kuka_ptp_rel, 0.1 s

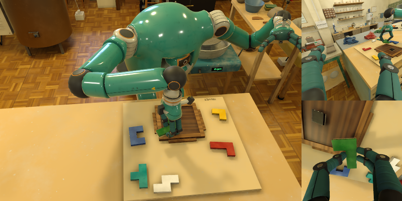R joints 110 71 -58 107 100 -103 59, 490 -200 73, -1 -2 -100, 100 8 -1, 22, tips 0 -21 145, 12 18 146, -12 18 146. L joints 14 53 61 137 -71 59 -116, 406 315 228, 75 -66 -7, -65 -72 -23, 126, tips 0 75 145, 12 -74 147, -12 -74 147. Torso joints 360. Base. Camera 950 -445 745, -65 25 -71, 37 93 0

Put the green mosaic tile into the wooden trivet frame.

R: PTP_REL {A1 -0.44, A2 -0.16, A3 0.87, A4 1.32, A5 0.19, A6 -0.35, A7 -7.37}
R: GRIP(6.7)
